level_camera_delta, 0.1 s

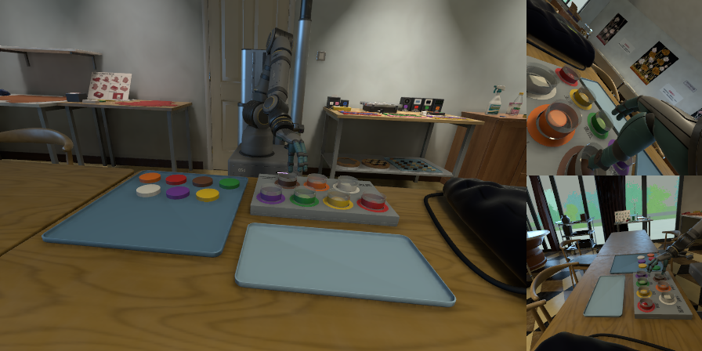R 96 216 627, 9 93 -36, 23 -38 -90, 70, tips 13 -3 105, 20 81 105, 6 80 105. Base. Camera 299, 2 36 93, 100 -4 0

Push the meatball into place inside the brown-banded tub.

R500515500t500500500i500499500m500500500 B500500500
